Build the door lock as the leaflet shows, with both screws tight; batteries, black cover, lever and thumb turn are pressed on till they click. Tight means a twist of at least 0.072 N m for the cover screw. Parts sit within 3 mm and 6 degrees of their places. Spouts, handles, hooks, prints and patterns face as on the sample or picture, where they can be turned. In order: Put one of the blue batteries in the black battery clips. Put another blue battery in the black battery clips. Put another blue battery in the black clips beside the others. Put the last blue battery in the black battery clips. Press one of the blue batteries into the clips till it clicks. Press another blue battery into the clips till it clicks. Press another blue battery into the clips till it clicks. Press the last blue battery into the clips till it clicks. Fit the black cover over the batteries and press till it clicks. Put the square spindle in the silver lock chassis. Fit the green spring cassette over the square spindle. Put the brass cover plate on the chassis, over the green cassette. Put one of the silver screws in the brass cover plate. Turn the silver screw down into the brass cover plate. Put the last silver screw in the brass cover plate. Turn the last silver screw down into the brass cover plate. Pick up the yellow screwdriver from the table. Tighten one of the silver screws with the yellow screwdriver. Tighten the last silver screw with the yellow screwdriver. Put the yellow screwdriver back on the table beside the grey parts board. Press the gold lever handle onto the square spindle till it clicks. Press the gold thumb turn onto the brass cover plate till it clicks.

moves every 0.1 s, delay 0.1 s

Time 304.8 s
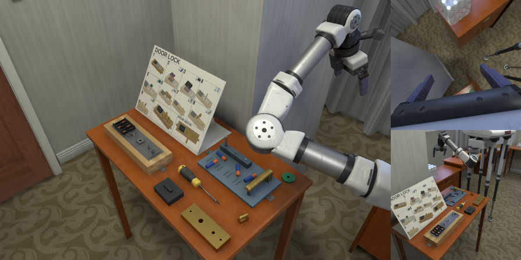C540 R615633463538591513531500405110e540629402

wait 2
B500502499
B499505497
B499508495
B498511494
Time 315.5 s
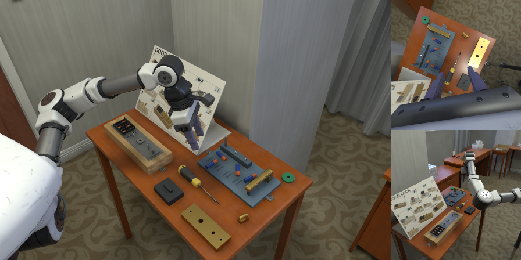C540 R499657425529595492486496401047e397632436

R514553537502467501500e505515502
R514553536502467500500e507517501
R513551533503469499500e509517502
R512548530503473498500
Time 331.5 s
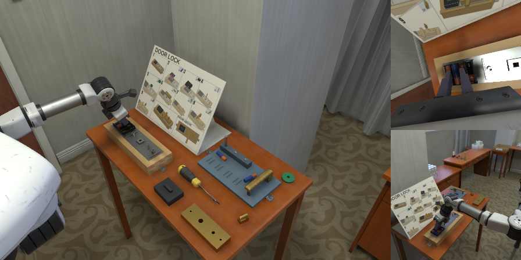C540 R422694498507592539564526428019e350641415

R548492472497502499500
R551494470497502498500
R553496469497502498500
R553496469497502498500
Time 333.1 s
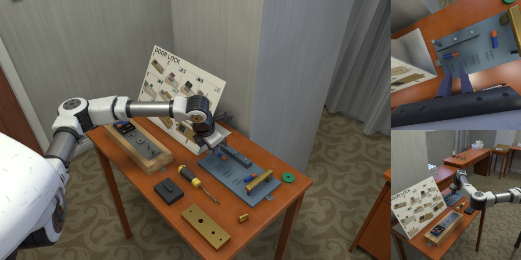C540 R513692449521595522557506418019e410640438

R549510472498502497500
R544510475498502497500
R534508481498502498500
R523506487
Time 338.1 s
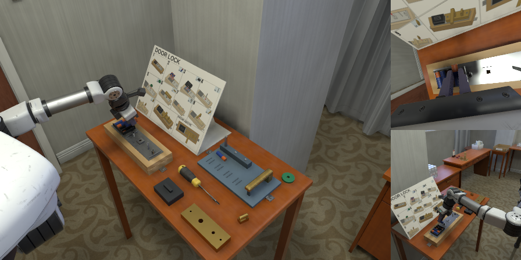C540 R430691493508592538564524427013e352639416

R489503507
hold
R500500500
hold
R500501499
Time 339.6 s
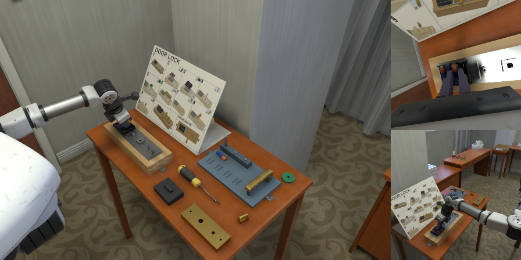C540 R423697496505593538564526428013e351642415

hold
hold
hold
hold
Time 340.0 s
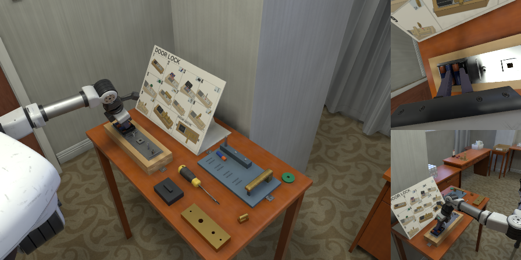C540 R423697496505593538564526428019e351642415

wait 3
R505494498500497500500
R513489494499494499500
R529488488499488496500
R543490482498481494500
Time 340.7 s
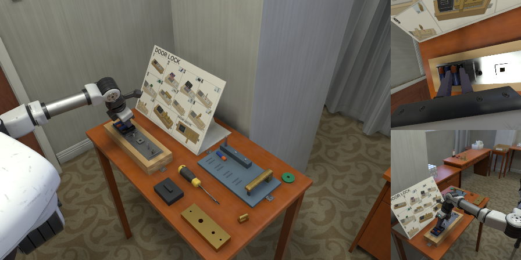C540 R427694494504593537569524432019e352640416

R553493478498477494500
R557496476498475494500
R558498476498474493500
R558499476499473493500
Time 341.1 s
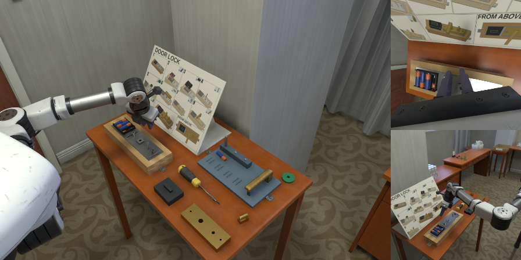C540 R451691485500593536590515460019e366639426

R558501476499473493500e553507519
R559502476499473493500e553510515
R558503476499474493500
R558504476500474493500
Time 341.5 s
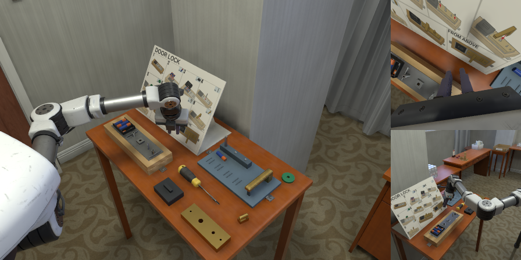C540 R477691476496594534600505499019e388642435

R558507476501474493500
R558507477501474493500
R555508478500475494500
R550509480500477494500
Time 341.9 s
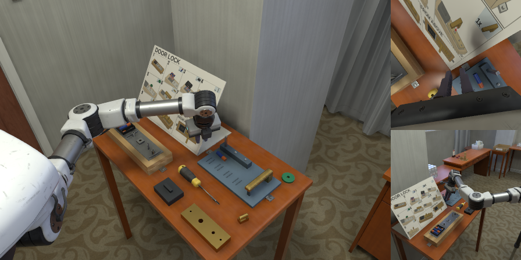C540 R502694466492594532593496537019e414645437

R538509484501483496500
R526507489501489497500
R513504495501494498500
hold
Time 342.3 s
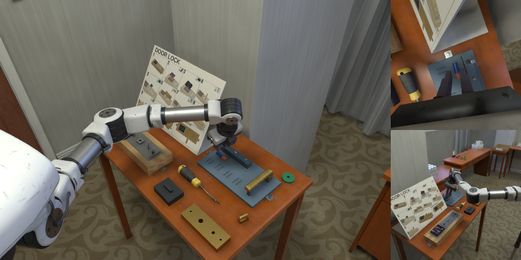C540 R517698460489595531582491557019e432647434

hold
hold
R499507501499501500505e498508501
R499514502499502499500
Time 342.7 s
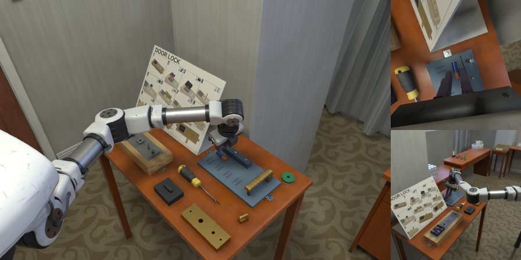C540 R518698460489594531581490557019e433647434

R499518503
R499518502500501500500
R499517501500501500500
R500512501
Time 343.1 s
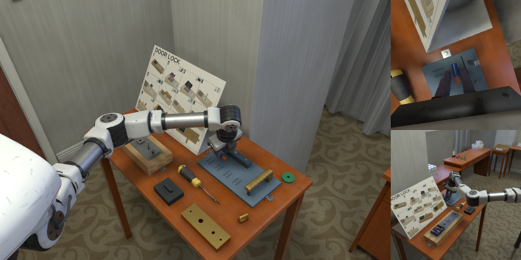C540 R517706461491595530582490556024e432652434

R499506500
hold
R500500500
hold
R500500500500500500476
hold
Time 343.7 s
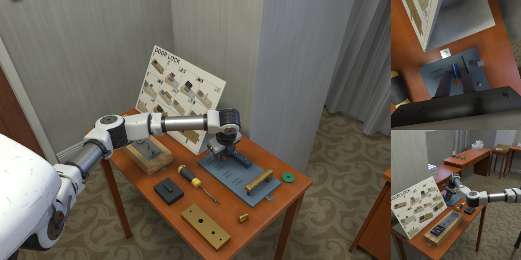C540 R517709461491595531583490556024e432654434

hold
hold
hold
hold
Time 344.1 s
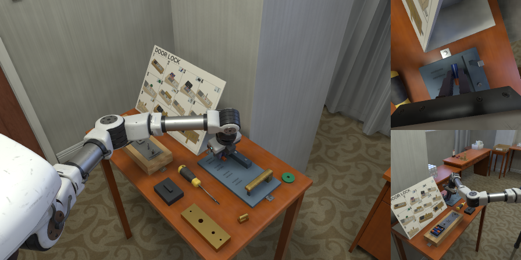C540 R517708461491595531583490556013e432654434

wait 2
R496491500500502501500
R490482501500504501500
R475474502500510502500
R459471503500517504500
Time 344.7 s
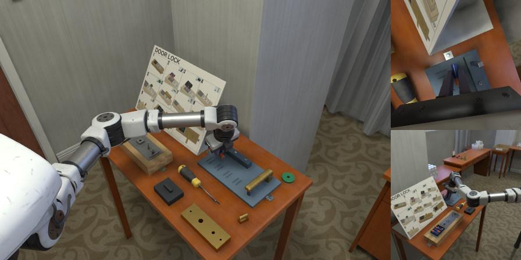C540 R514703461492595531585491551013e430652435

R448472508500522505500
R443476512499524507500
R441480515500525507500
R440484517500526507500
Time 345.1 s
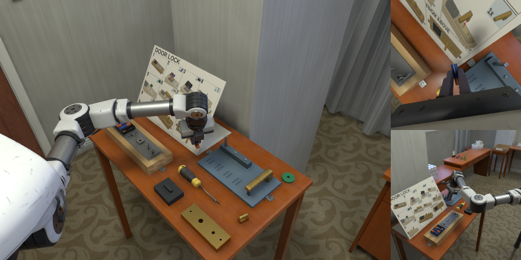C540 R491692465495594533598498521013e407645438

R440487519500527507500
R441490521501527508500
R441493523501527508500
R441496525501527508500
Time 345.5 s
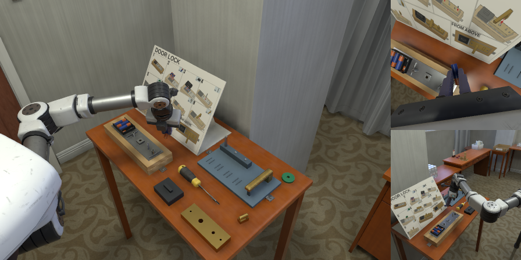C540 R465686473499593535598509481013e380639432

R443500527502527507500
R445505528502527507500
R449511529502525507500
R455514529503522507500
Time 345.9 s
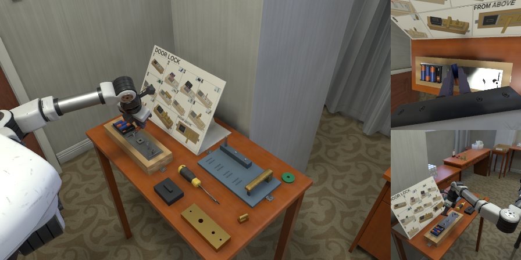C540 R440687484503593537581519445013e359638422

R467513523503517505500
R478511516502511503500
R489506509501506502500
hold
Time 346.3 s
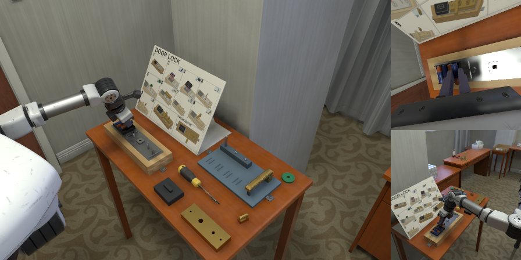C540 R426692492506592539565526429013e351640415

hold
hold
hold
R500504500499500501500
R501509500
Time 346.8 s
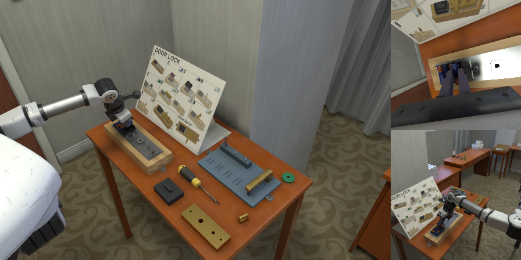C540 R426693492506592539564526428013e351641415

R501510500
R500508500e502508501
R500504500
hold
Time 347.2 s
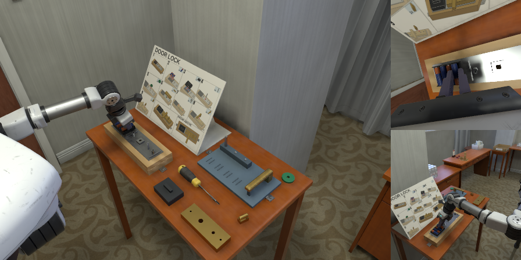C540 R426696492505593538564526428013e351643415

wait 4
R500500500500500500510
R500500500500500500506
hold
hold
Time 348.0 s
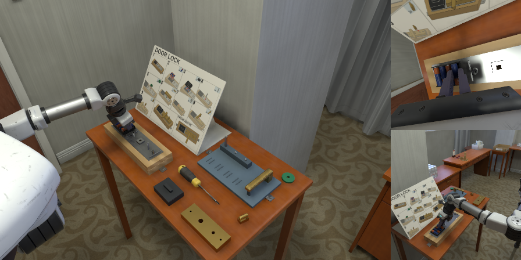C540 R427697492505592538564526428013e351643415

hold
hold
hold
hold
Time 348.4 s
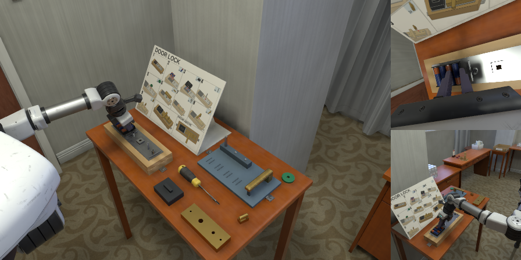C540 R427697492505592538564526428019e351643415

R500493500
R500487500
R500490500
R500497500
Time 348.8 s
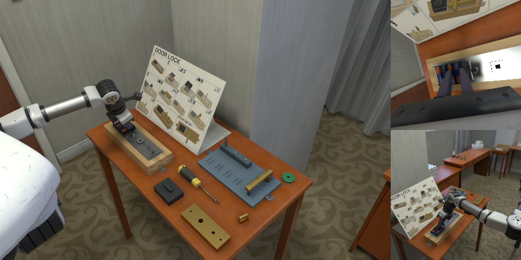C540 R426694492505592538564526428019e351642415

R500500500
hold
R499500501499500500481
R496500506497500497500
R493500511496500494500
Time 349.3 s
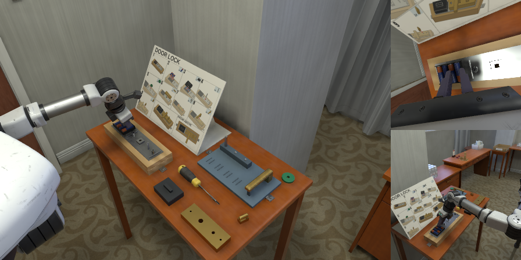C540 R426693492505593537564526428019e351641415

R490501515494500492500
R489501517493500491500
R488500518493500491500e502514501
R489500517494500491500e503513502
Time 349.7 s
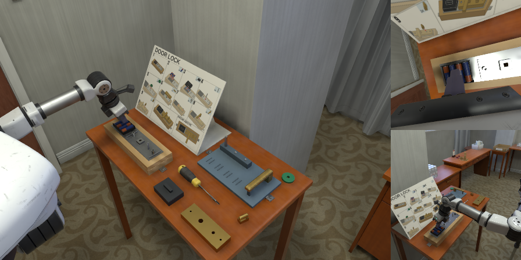C540 R422693498515594529566512426000e351645415

R492503512495500494500
R495505507497500497500
R498509503
R500511502
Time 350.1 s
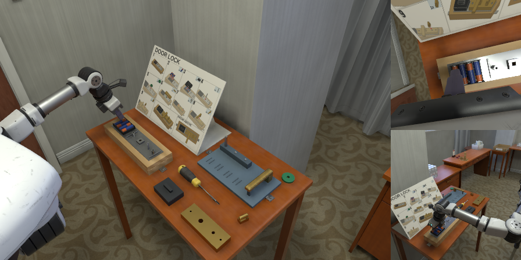C540 R418695503525594522567500426000e352649416

R501511501
R502512501500500500500
hold
R501511501
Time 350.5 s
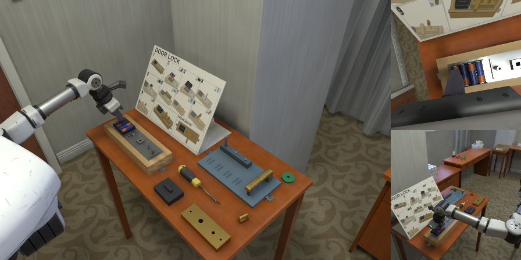C540 R418697504525594523567500426000e353650416

R500503500
R501495498
R505494492
R509497487
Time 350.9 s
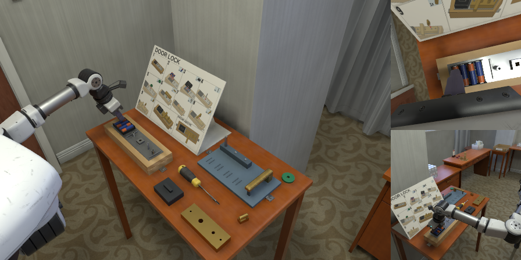C540 R419696504525594522567499426000e352649416

R507504491
R504510498
R502511501
R502512501
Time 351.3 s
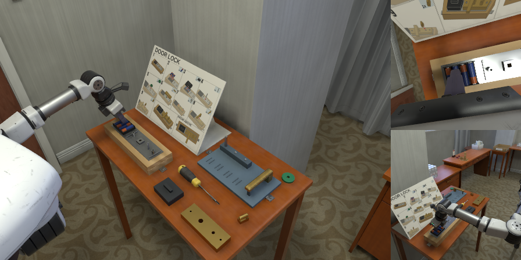C540 R421696500525594522567500426000e352650415

hold
R502511501
R501503500
R501496498
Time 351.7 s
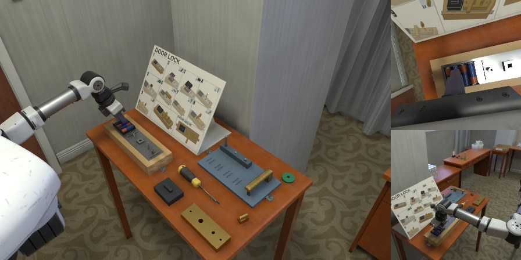C540 R421697500525594523567500426000e352650415

R506494492
R509496488
R507504491
R504510497
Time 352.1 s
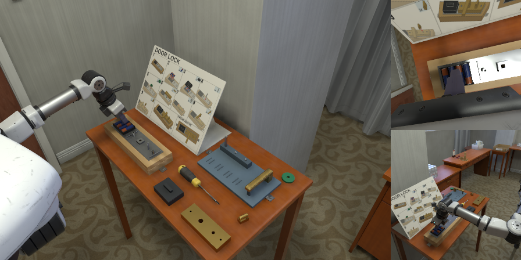C540 R424695497525594522567500426000e351649415

R502511501
R502512502
R502513502
R501511501
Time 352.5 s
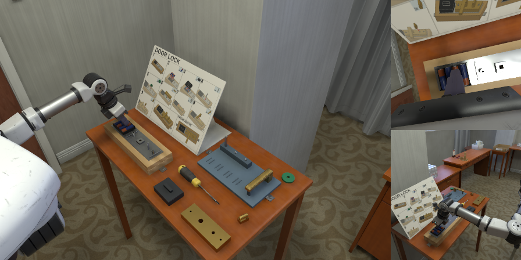C540 R424696497525594523567500426000e351650415

R501503501
R501496499
R505495493
R509497488
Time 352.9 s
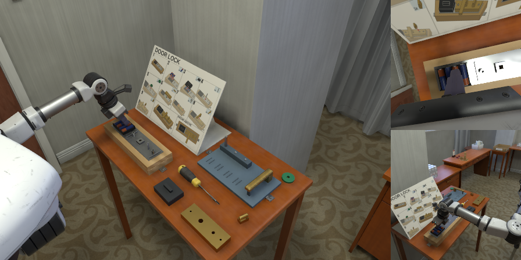C540 R425696497525594522567500426000e351649415

R508504491
R504509498
R501510501
R501512501
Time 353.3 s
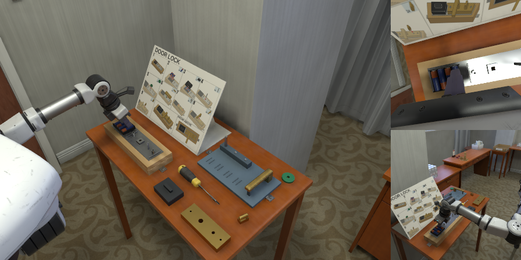C540 R428696493525594523567500426000e351649414

R501513501
R501512501
R500504501
R499495500
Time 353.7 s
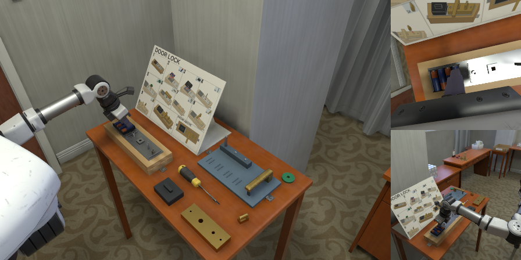C540 R428696493525594523567500426000e351650414

R499490500
R499487499
hold
R500498500
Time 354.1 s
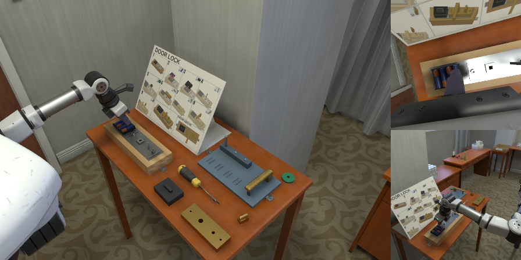C540 R427693493525594523567500426000e350648414

hold
hold
R502495496500500500540
R506490489500500500540
R514490474500500499540e494500495
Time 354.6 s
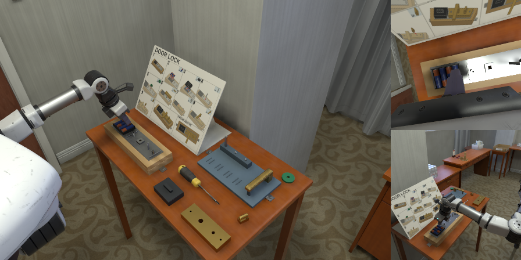C540 R428692493525594522567500426000e350647414

R522494460501501499540e492502493
R528498451501501499540e495502495
R530501448500501499540
R530503446500501499540
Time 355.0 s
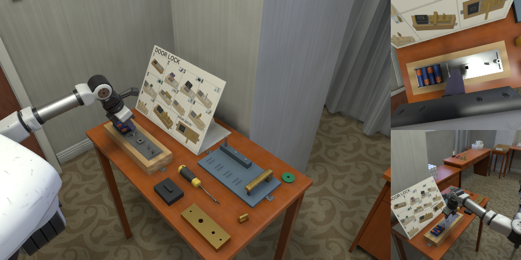C540 R437688477526594524566500425002e348647412

R529504446501501499540
R529506446501501499540
R530507446500501499540
R530509447500501499539
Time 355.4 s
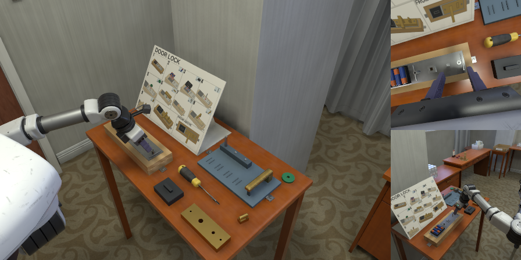C540 R451690455528593525566501425059e348647413

R529510448e521508516
R527511451500500499500
R525512456501500498500
R519511466
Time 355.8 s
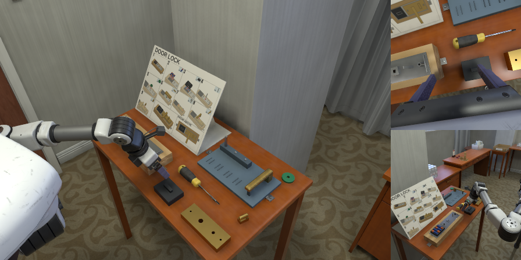C540 R464694433529592526565500424098e357650419

R512508477500501499500
R506504488
hold
hold
